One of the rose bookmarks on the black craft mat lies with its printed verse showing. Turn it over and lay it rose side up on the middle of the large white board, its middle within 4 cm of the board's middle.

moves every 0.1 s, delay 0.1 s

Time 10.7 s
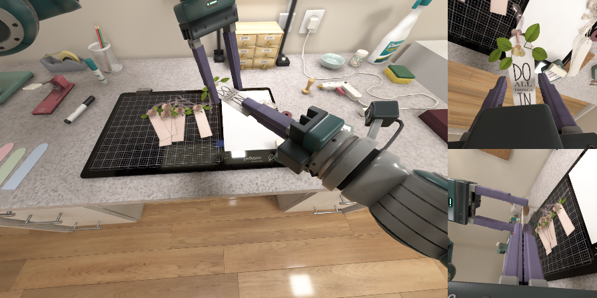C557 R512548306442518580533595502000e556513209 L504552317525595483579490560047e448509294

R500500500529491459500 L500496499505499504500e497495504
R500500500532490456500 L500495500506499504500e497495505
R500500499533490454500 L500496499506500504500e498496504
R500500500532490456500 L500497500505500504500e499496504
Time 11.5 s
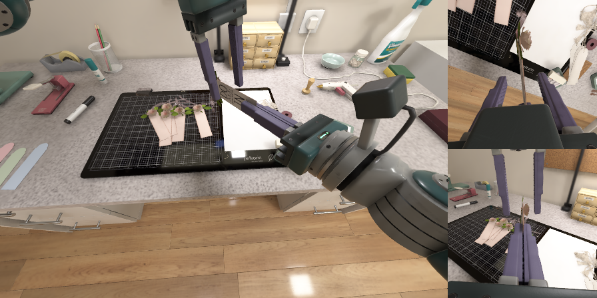C557 R512544305442518580581500559000e551512206 L504545316516599495579490560047e447502295

hold
hold
L500500500500500500460
L500500500500500500460
L500500500500500500460
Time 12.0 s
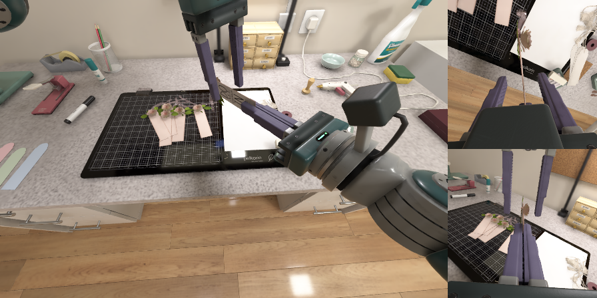C557 R512545305442518580580490560000e551513206 L504545316516599496579490560047e446501296

hold
L500500500500500500460
hold
hold
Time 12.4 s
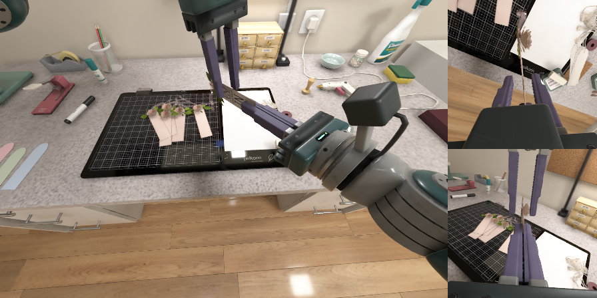C557 R512545305442518580580490560000e551513206 L504545316516599496579490560023e446501296

hold
hold
hold
hold
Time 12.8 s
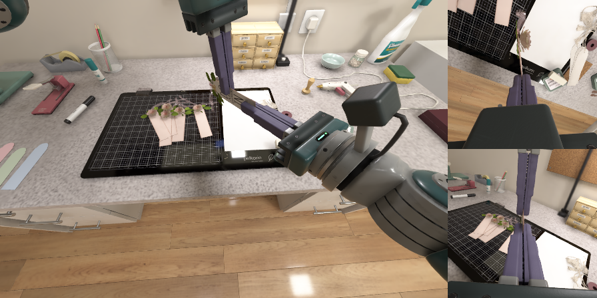C557 R512545305442518580579490560000e551513206 L504545316516599496579490560000e446501296

hold
R500500500500500500530
hold
hold
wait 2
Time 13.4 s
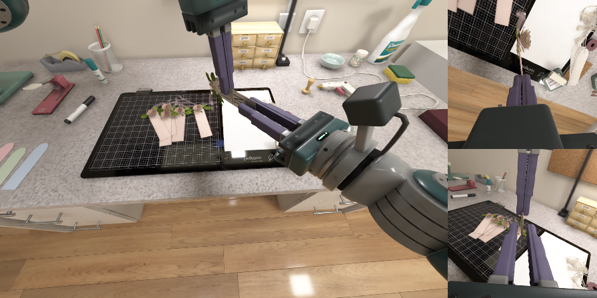C557 R512545305442518579579490560018e551513206 L504545316516599496579490560000e446501296

hold
R500500499
R502499497
R506498492
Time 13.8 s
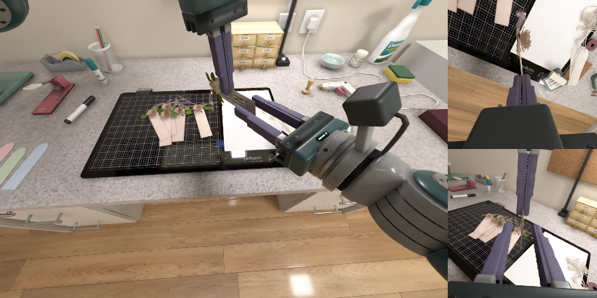C557 R512544305442518580579490560030e551513206 L504545316516599496579490560000e446501296

R511497485 L499500502
R515495479 L498501505
R518494474 L498504513501500499500
R520493473 L499507520503501497500
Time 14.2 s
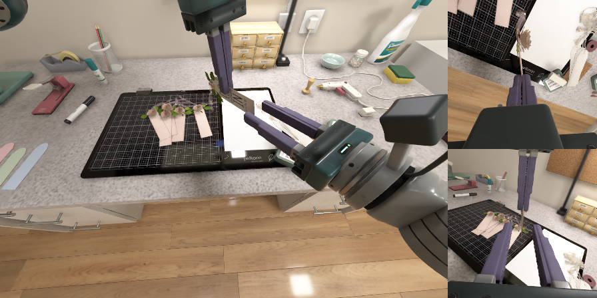C557 R517543299442519580579490560030e555512201 L504546317516599496579490560000e446501296

R519494474 L503509524508502493500
R515495479 L507510524513504490500
R510496485 L511511523516504488500e483503494
R507498490 L513512523516504488500
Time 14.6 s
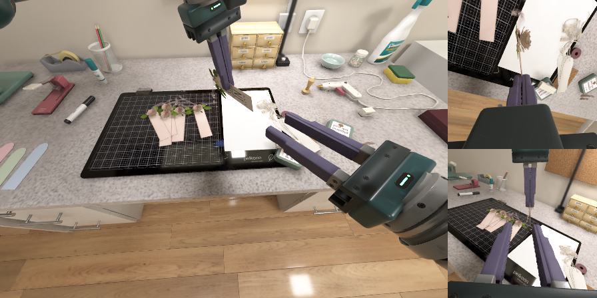C557 R524545290443519580580490560030e561515191 L506553327525597506580475555000e444505296

R504499495 L515514522516505487500
L516516521517505487500
L517518520517504487500
L518520519516504487500
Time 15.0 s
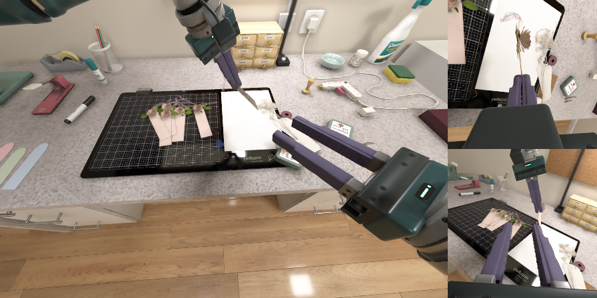C557 R525541288442518580579490560030e562510188 L511555334542588525577452542000e439504292

L518522518516504487500
L518525517516504487500
L517531515515504488500
L515536512513504490500
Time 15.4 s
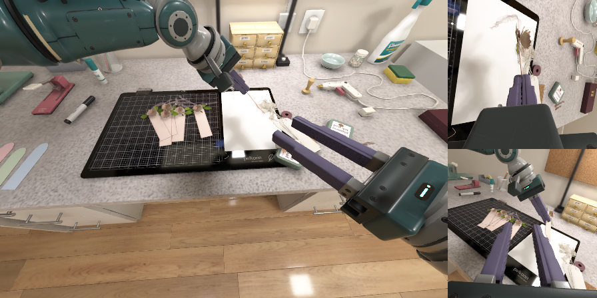C557 R525541288442518580579490560030e562510188 L518564342557573539569432526000e439508287

L512538509508502493500
L509536506504501497500
L505527504
L502517502
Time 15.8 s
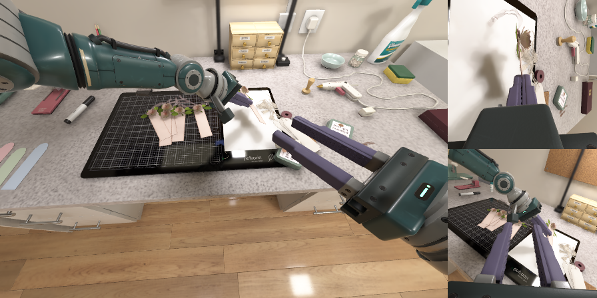C557 R525541288442518580579490560030e562510188 L523578345564564543564425517000e448510286

L503513498499500500500e514491512
L502512499e516487515
L498512502500499500500e518487513
L496510504e519491507
